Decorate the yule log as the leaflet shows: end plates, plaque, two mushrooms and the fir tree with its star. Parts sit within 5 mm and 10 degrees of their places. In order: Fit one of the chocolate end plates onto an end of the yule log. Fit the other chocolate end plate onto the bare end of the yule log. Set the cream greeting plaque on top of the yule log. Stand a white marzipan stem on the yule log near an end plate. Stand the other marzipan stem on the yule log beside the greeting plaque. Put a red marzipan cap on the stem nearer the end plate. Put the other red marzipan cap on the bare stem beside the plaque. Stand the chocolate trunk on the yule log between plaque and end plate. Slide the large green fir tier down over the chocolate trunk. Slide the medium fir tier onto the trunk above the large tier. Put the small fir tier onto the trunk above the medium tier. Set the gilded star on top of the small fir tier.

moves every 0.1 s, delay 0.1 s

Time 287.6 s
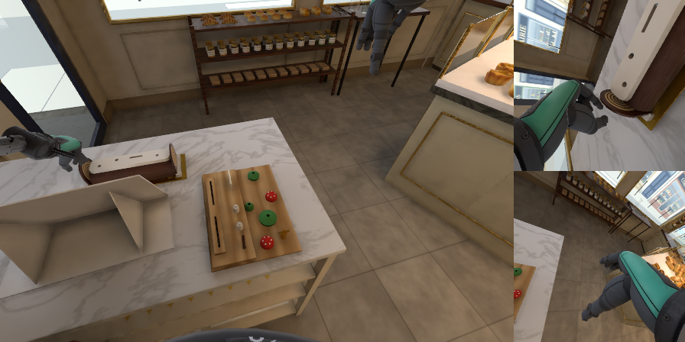C548 R555548371500600500510500599096t515488623i521606624m504606625r487607622l472604602e602528283 L353633378458591502496501400006t515468624i515438626m506456574r490460566l479461560e389545283

hold
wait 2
L502500501
L505499501
L506499502
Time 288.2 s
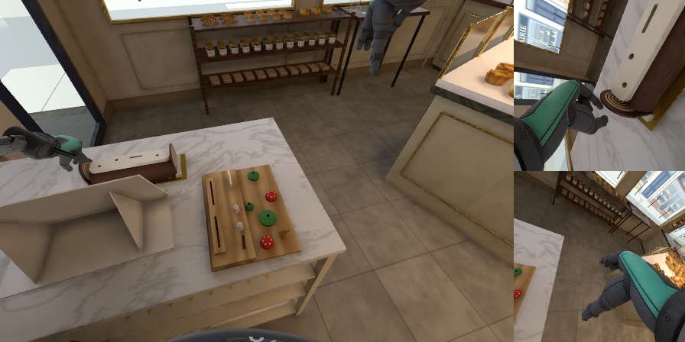C548 R555548371500600500510500599096t515488623i521606624m504606625r487607622l472604602e602528283 L354633378458591502495501400006t515468624i515438626m506456574r490460566l479461560e389545283

L506499502
L506500502
L505500502
L503499501
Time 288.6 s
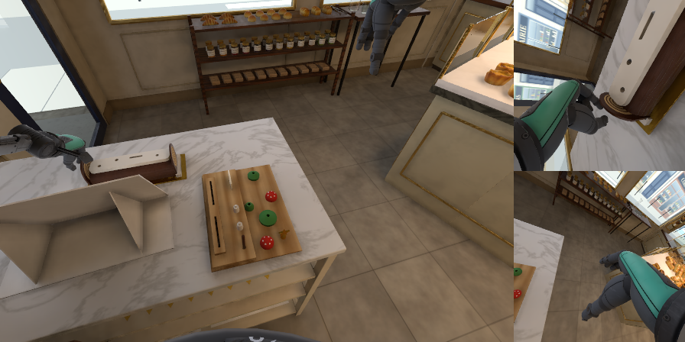C548 R555548371500600500510500599096t515488623i521606624m504606625r487607622l472604602e602528283 L356633379458591502495501400006t515468624i515438626m506456574r490460566l479461560e389545284

L503499501
hold
hold
L501500500
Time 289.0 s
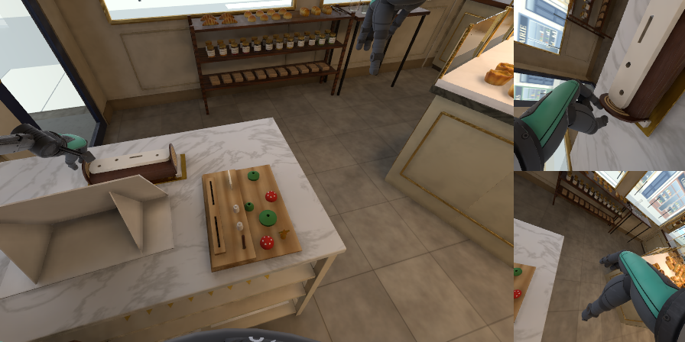C548 R555548371500600500510500599096t515488623i521606624m504606625r487607622l472604602e602528283 L357633380458591502495501400006t515468624i515438626m506456574r490460566l479461560e389545284

L500500500
L499500499
L496499499
L493495498
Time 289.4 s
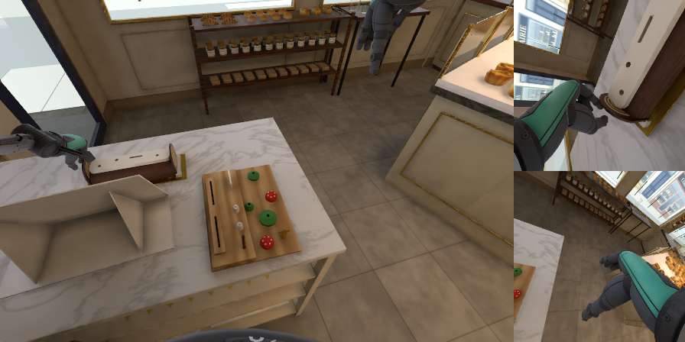C548 R555548371500600500510500599096t515488623i521606624m504606625r487607622l472604602e602528283 L356633379458591502495501400006t515468624i515438626m506456574r490460566l479461560e389545284

L492492498
L494494498
hold
hold
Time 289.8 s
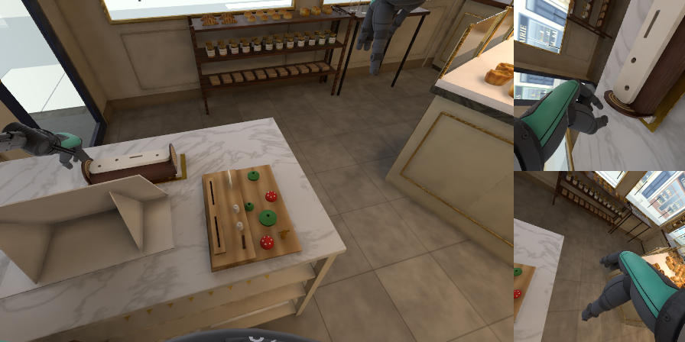C548 R555548371500600500510500599096t515488623i521606624m504606625r487607622l472604602e602528283 L354631379458591502495501400006t515468624i515438626m506456574r490460566l479461560e388545283

L501499500
hold
hold
hold
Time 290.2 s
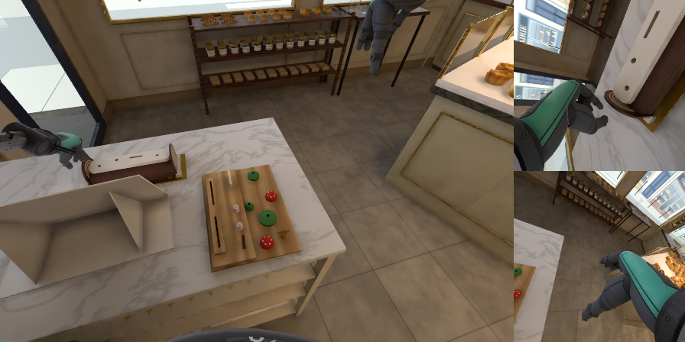C548 R555548371500600500510500599096t515488623i521606624m504606625r487607622l472604602e602528283 L354631379458591502495501400006t515468624i515438626m506456574r490460566l479461560e388544283

L504490499500503499500t500501500i500499500
L511481499500506498500
L525475498500510496500
L540478497500513495500
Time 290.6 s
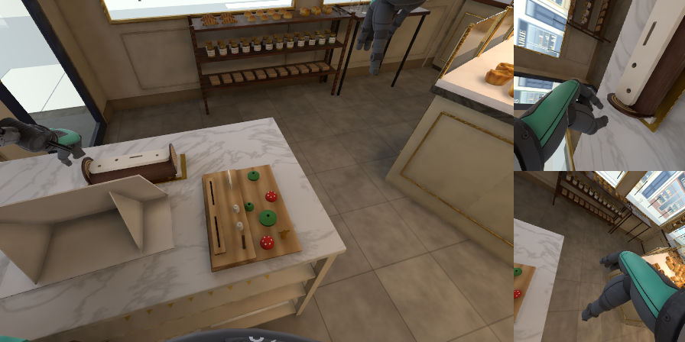C548 R555548371500600500510500599096t515488623i521606624m504606625r487607622l472604602e602528283 L359625379461592505488501401007t515469624i516438626m506456574r490460566l479461560e385541279

L551483497500515494500
L555489497499515494500e494492491
L556494496499515494500e497493497
L557497497499515494500
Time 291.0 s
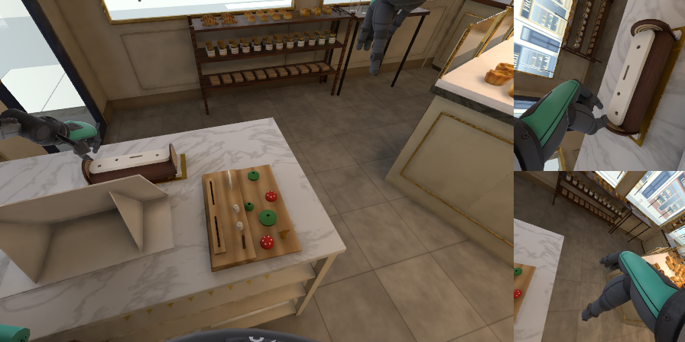C548 R555548371500600500510500599096t515488623i521606624m504606625r487607622l472604602e602528283 L380620378470594513468502405007t515469624i516438626m506456575r490460566l479461560e382538274

L557499497498515494500
L557500497498515494500
L556500497498515494500
L556500497498515494500
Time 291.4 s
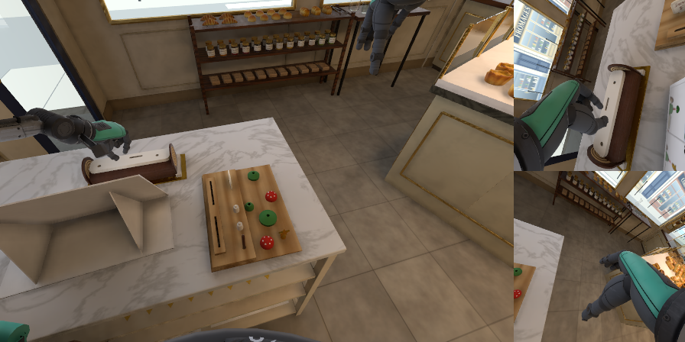C548 R555548371500600500510500599096t515488623i521606624m504606625r487607622l472604602e602528283 L403620378480597516449504414007t515469624i516438626m506456575r490460566l479461560e383538276

L556500497497515494500
L556500498497515495500e510502515
L556500498497515495500e512501517
L556500498497515495500
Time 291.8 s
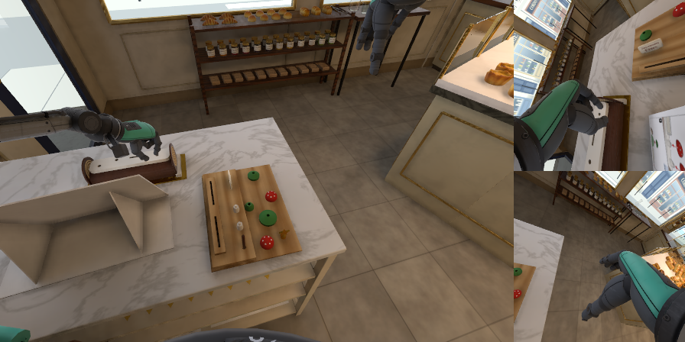C548 R555548371500600500510500599096t515488623i521606624m504606625r487607622l472604602e602528283 L426620377490598516432505427007t515469624i516438626m506456575r490460566l479461560e387539281

L556501498497515495500
L555503498496515495500
L555506498496515496500
L555508498496515496500e525511523
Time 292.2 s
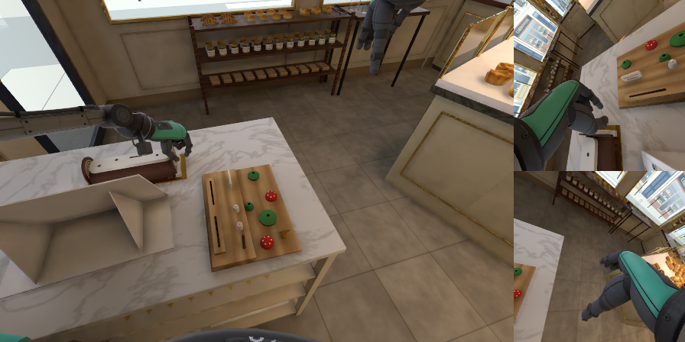C548 R555548371500600500510500599096t515488623i521606624m504606625r487607622l472604602e602528283 L449621376499599512419506442007t515469624i516438626m506456575r490460566l479461560e394543289

L554512499496515496500e529514523
L552516500496515496500e534518524
L547525499496515497500
L540531499496514497500
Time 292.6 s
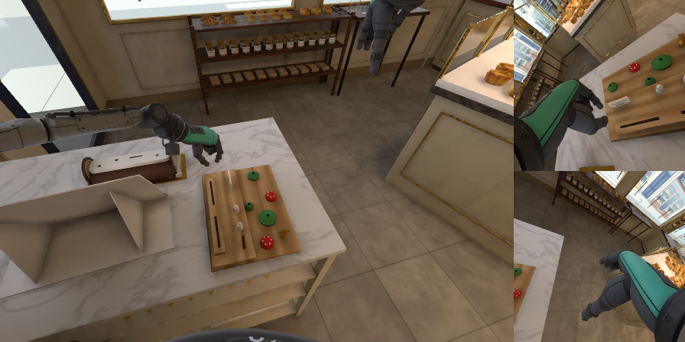C548 R554548371500600500510500599096t515488623i521606624m504606625r487607622l472604602e602528283 L470628376506600505409508460007t515469624i516438626m506456575r490460566l479461560e407550299

L525531500497511498500
L513525501498508498500
L503514500
hold
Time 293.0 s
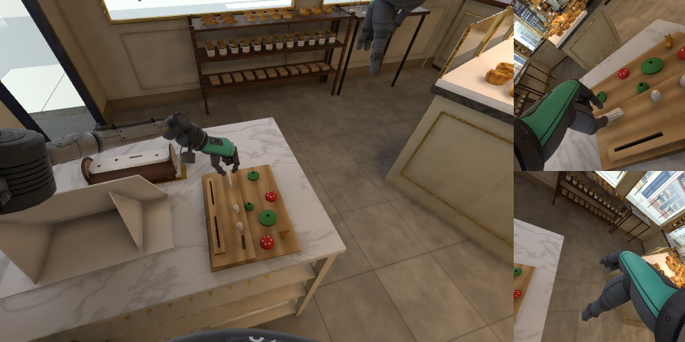C548 R555548371500600500510500599096t515488623i521606624m504606625r487607622l472604602e602528283 L477639375509600500405509471007t515469624i516438626m506456575r490460566l479461560e418559302

L499500500
hold
hold
hold
L501506500501501501500
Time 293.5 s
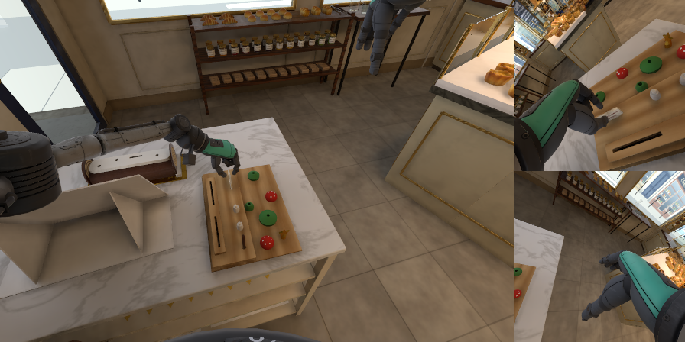C548 R555548371500600500510500599096t515488623i521606624m504606625r487607622l472604602e602528283 L477639375509600501405509471007t515469624i516438626m506456575r490460566l479461560e418559302

L501512500501501502500
L501516500
L500514501
L501509500
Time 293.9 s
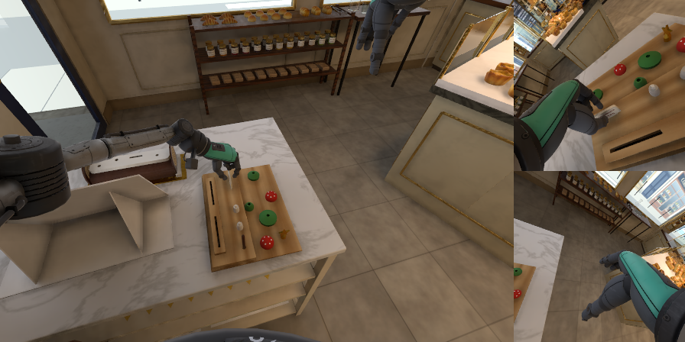C548 R555548371500600500510500599096t515488623i521606624m504606625r487607622l472604602e602528283 L478644376508600501404508472007t515469624i516438626m506456575r490460566l479461560e421562302

hold
hold
Lt500497500i500503500
Lt500495500i500505500
Li500505500
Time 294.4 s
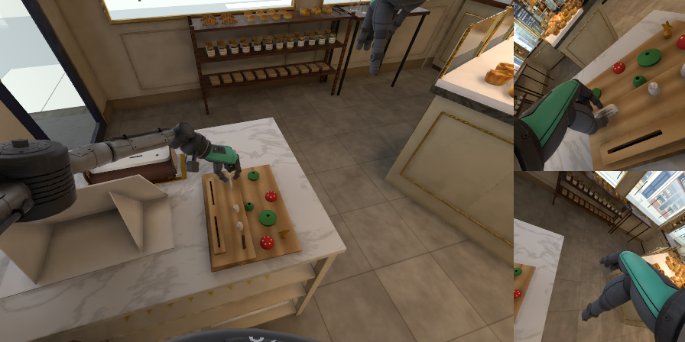C548 R555548371500600500510500599096t515488623i521606624m504606625r487607622l472604602e602528283 L478645376508600501404508472005t515468624i516439626m506456574r490460566l479461560e422563302

L500500500t500495500i501506500
Lt500496500i501506500
Lt500496500i501506500
L500498499t500499500
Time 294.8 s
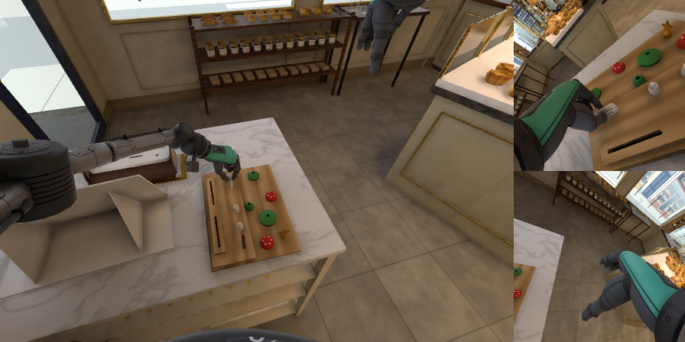C548 R555548371500600500510500599096t515488623i521606624m504606625r487607622l472604602e602528283 L478645376508600501404508472000t515463625i516445626m506456574r490460566l479461560e422563302

L500489499t501495498i501506497m500500499r500500499l500500499
L499478500501498500500t501490496i502510495m500500497r500500497l500500497
L495469501501491500500t501486495i502512495l501500497e474475497
L489466501501485500500m500500497r500500497e470468497
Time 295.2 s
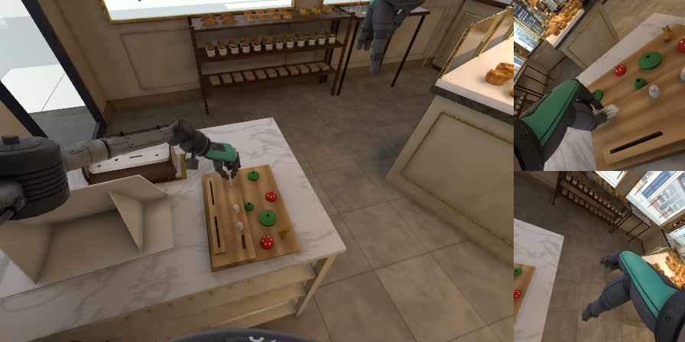C548 R555548371500600500510500599096t515488623i521606624m504606625r487607622l472604602e602528283 L478640376507600502405508470000t515462624i517447625m506456573r490460564l478461558e416557301

L481467502501481500500m500500497r500500497l501499497e468467492
L475471503501480500500m500500497
L469476505501480500500t502488496i502512495m500500497r500500497
L466480507501480501500m500500497r500499497l500500498
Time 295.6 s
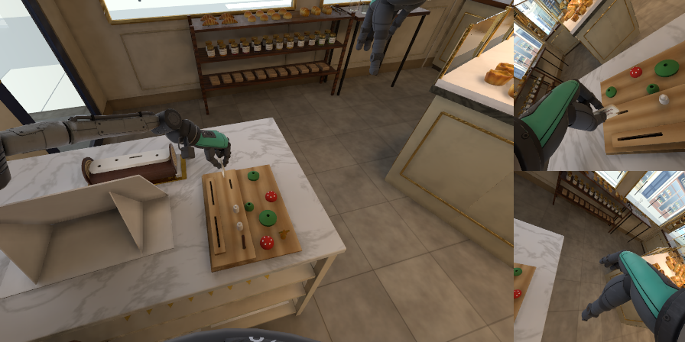C548 R555548371500600500510500599096t515488623i521606624m504606625r487607622l472604602e602529283 L470627377506600506416508447000t515461624i517447626m506456569r490460561l479460555e404546298

L463485508501480501500
L462487508501480501500m500500497r500499497l500500498e486474491
L461490508501480501500e488477491
L462491508501480501500m500500497r500499498l500499498e488487490
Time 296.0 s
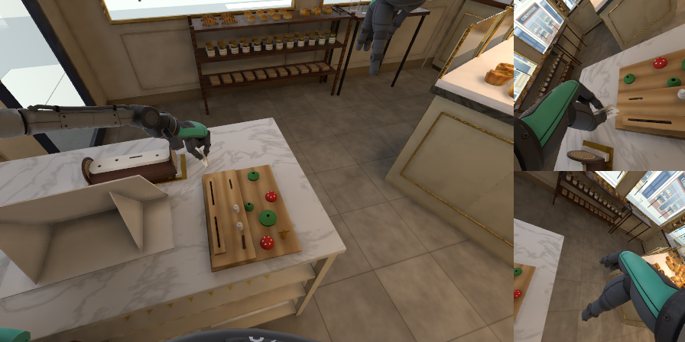C548 R555548371500600500510500599096t515488623i521606624m504606625r487607622l472604602e602529283 L455621380503600509434508426000t515461624i517447625m506456566r490459558l479460553e398536294

L462494508501480501500e487497488
L461495509501480502500e488500488
L461496509501480502500m500499499r499499499l500499499
L461497509501479502500
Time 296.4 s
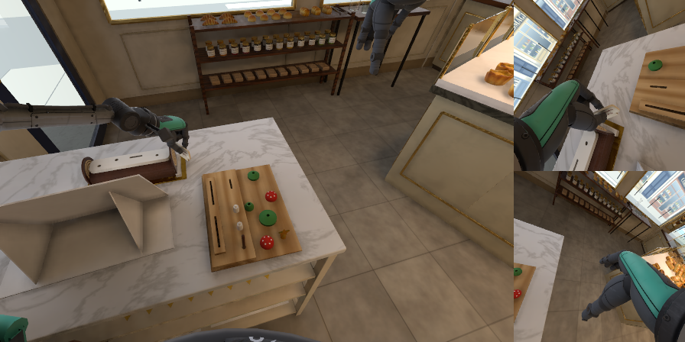C548 R555548371500600500510500599096t515488623i521606624m504606625r487607622l472604602e602528283 L439618384498599510456509411000t515461624i517447625m506456564r490458556l478459551e393535290

L461497509501479502500
L462498509501480502500
L461499509500480502500
L461500509500480501500
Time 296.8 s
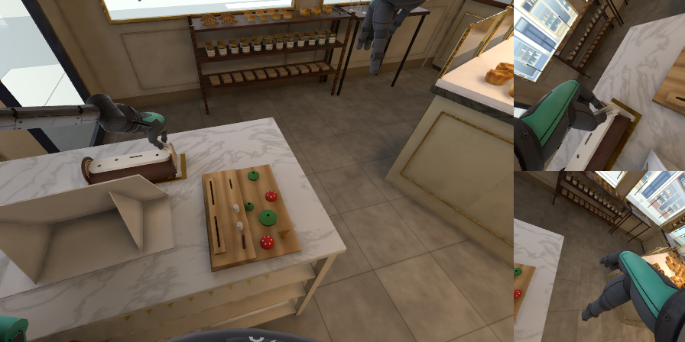C548 R555548371500600500510500599096t515488623i521606624m504606625r487607622l472604602e602528283 L423618387493599510483509402000t515461624i517447625m506455563r489457556l478458550e391536287

L461501510501480501500e502500502
L461504509501480502500
L463506509500480503500
L466511508500482502500t503488496
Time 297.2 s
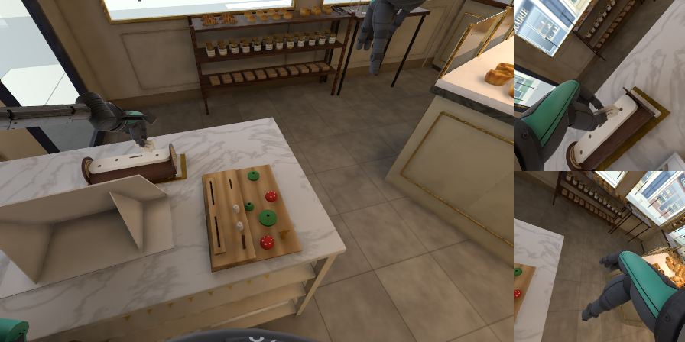C548 R554548371500600500510500599096t515488623i521606624m504606625r487607622l472604602e602529283 L407619391489599508511509401000t515461624i517447625m506455563r489457556l478458550e393537289

L476514506500486502500
L487516503500490501500
L496510501
L499504500
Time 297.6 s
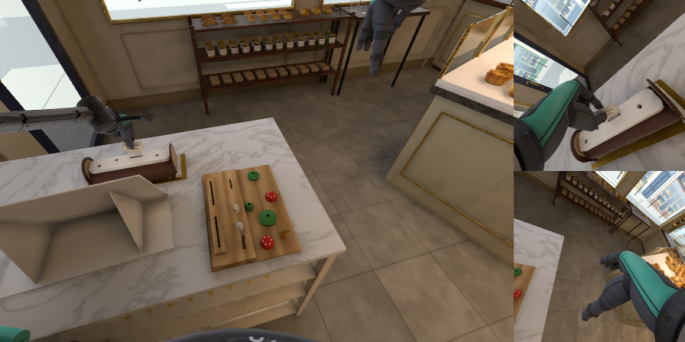C548 R555548371500600500510500599096t515488623i521606624m504606625r487607622l472604602e602529283 L398625392487599505529508405000t516462624i517447625m506455563r489457556l478458550e396541292

L500500500501500501500
hold
hold
hold
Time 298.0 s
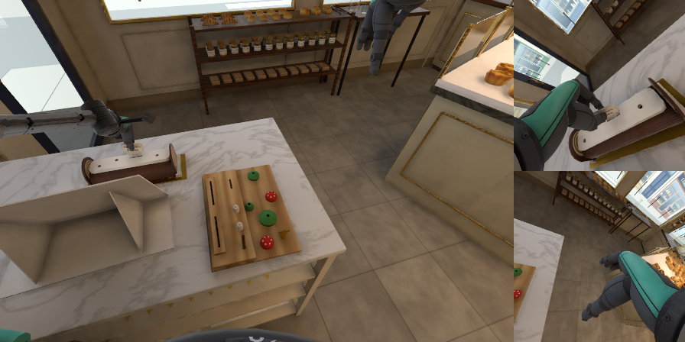C548 R555548371500600500510500599096t515488623i521606624m504606625r487607622l472604602e602529283 L398625392486599506529510405000t516462624i517447625m506455563r489457556l478458550e396541292

L500500499500497500500
L500501499500495500500
L500501500500494500500
L499501500500495500500
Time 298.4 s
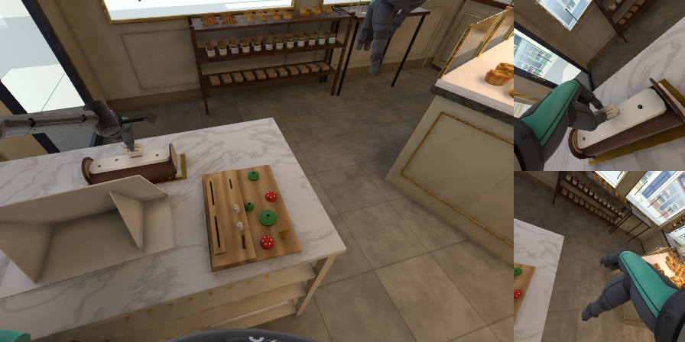C548 R555548371500600500510500599096t515488623i521606624m504606625r487607622l472604602e602528283 L398626392486599505534509406000t516462624i517447625m506455563r489457556l478458550e396541292

hold
hold
L500499500500499500500
hold
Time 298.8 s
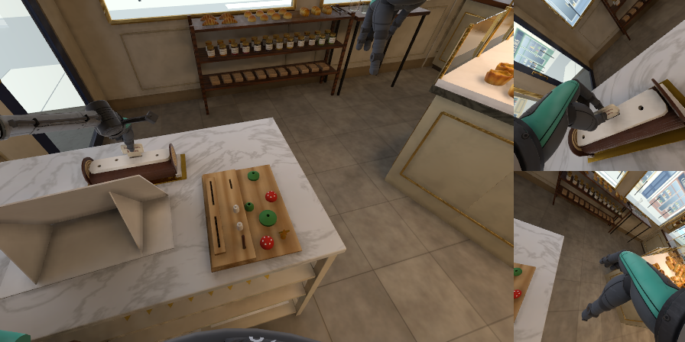C548 R555548371500600500510500599096t515488623i521606624m504606625r487607622l472604602e602528283 L398626392486599504537509407000t516462624i517447625m506455563r489457556l478458550e397542293

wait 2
L500500500
L500500501500501500500
L500501501
L499501500
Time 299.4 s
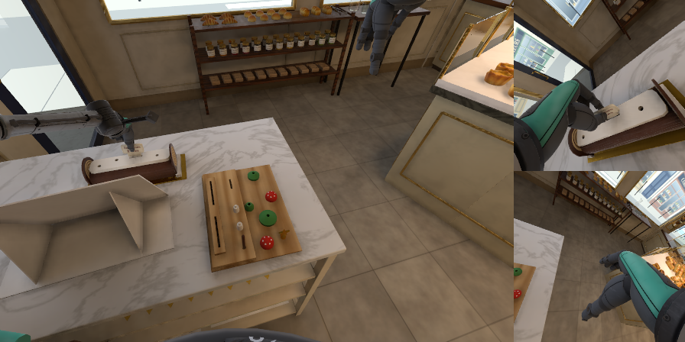C548 R555548371500600500510500599096t515488623i521606624m504606625r487607622l472604602e602529283 L398626392486599504536509407000t516462624i517447625m506455563r489457556l478458550e397542293

hold
L500501500
L500502500
L500502500
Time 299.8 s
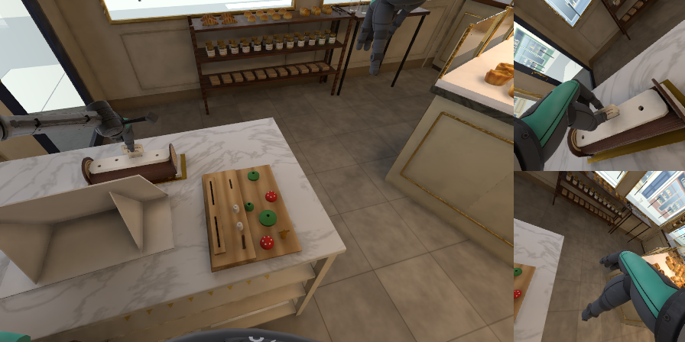C548 R555548371500600500510500599096t515488623i521606624m504606625r487607622l472604602e602529283 L398627393486599504536509407000t516462624i517447625m506455563r489457556l478458550e397542293

L501502499
L502502500
L502502500
L500502500501500498500
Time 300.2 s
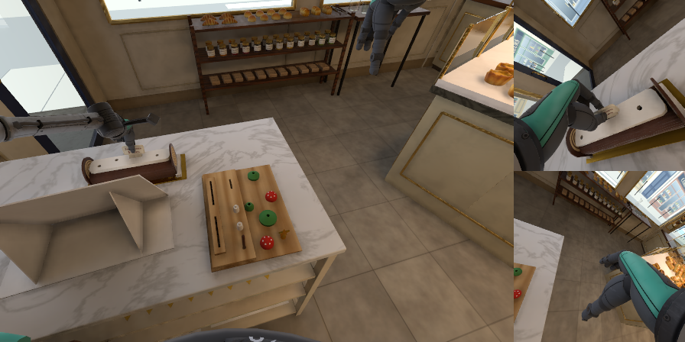C548 R555548371500600500510500599096t515488623i521606624m504606625r487607622l472604602e602528283 L398628393486599504536509407000t516462624i517447625m506455563r489457556l478458550e398543293

L498504499501500496500
L496504498501500493500t503487496i501511496
L496504499502500492500
L496503499502500493500
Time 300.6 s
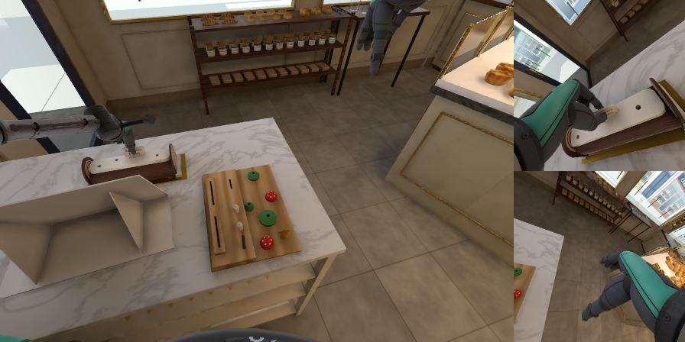C548 R555548371500600500510500599096t515488623i521606624m504606625r487607622l472604602e602528283 L397629392494600506537508407000t516461624i516446626m506455563r489457556l478458550e396544292

L498503499501500496500
hold
L500501500
hold
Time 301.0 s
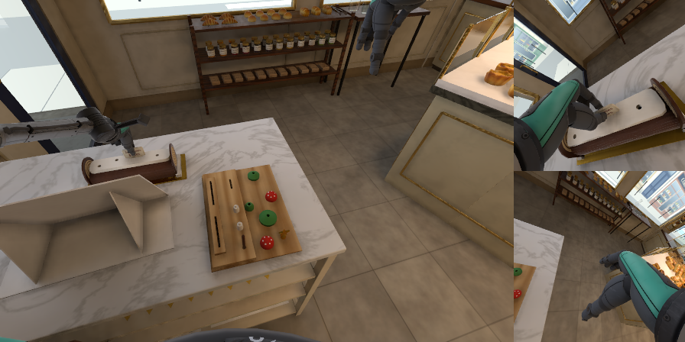C548 R555548371500600500510500599096t515488623i521606624m504606625r487607622l472604602e602529283 L397630392497600507537508408000t516461624i516446626m506455563r489457556l478458550e396544291

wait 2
Lt502494498i501506498
Lt499500500i500501500
Lt500501500i500499500
Lt500502500i500498500
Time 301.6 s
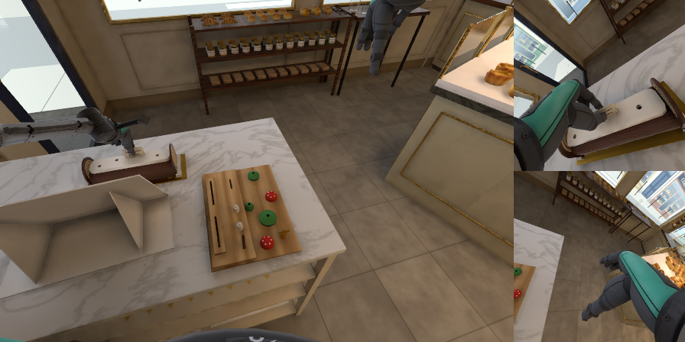C548 R555548371500600500510500599096t515488623i521606624m504606625r487607622l472604602e602529283 L397630392497600507537508408000t515462624i516445626m506455563r489457556l478458550e396544291

Lt501502500i500498500
Lt501503500i500497500
Lt500505500i499494500m500502503r500501504l501501503
Lt500503500i499495500m500501504r500501503l500501503
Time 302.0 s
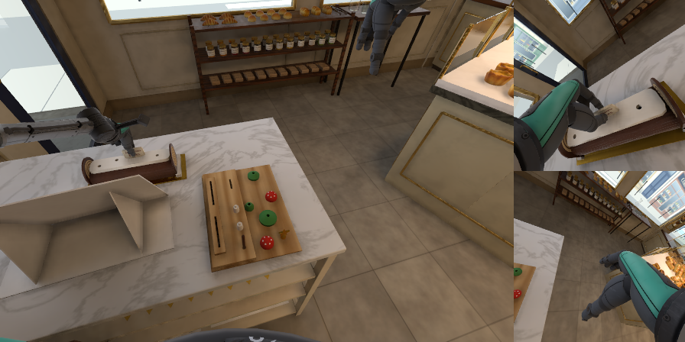C548 R555548371500600500510500599096t515488623i521606624m504606625r487607622l472604602e602528283 L397631392497600507537508408002t516465624i516442626m506455564r490458556l478458551e396544291

Lm500501508r500502507l501502506
Lt500501500r500501504l500501503
L500499500
Lm500500502r500500502l500500502
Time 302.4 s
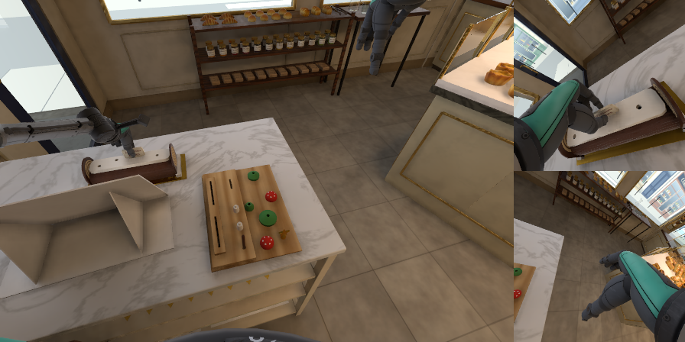C548 R555548371500600500510500599096t515488623i521606624m504606625r487607622l472604602e602528283 L397631392497600507537508408005t515467624i515438626m506457571r490459562l478460556e396544291

L500493500t500505500i500496499m500500502
L500483499t500509500i500492499m500500502r500500502e495489497
L508474495m500500502r500500502l501500502
L523472488500501499500r500500502
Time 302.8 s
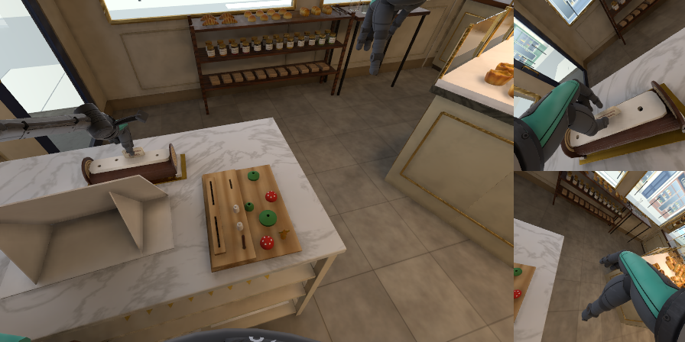C548 R555548371500600500510500599096t515488623i521606624m504606625r487607622l472604602e602528283 L398625392497600507537508408015t515475624i516432625m506457573r490459564l478460558e394541290

L538477481
L547486476499502499500
L551494474499502500500e496495496
L552499473499502500500e499496499
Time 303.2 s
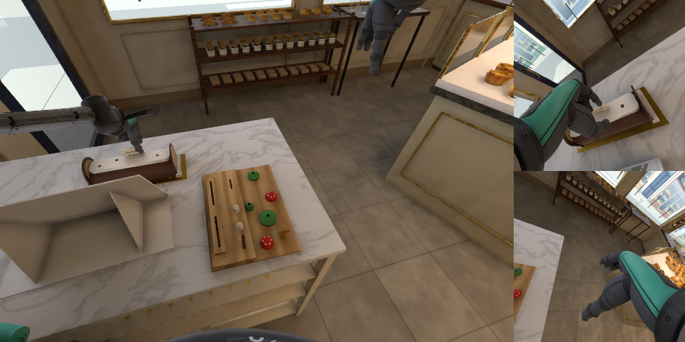C547 R555548371500600500510500599096t515488623i521606624m504606625r487607622l472604602e602529283 L415618383498600507535507407018t515476624i515430625m506457574r490459566l479460559e390537286

L552501473499502499500e503498504
L552500474499502499500e506499507
L552501474499502499500
L552501474499502500500
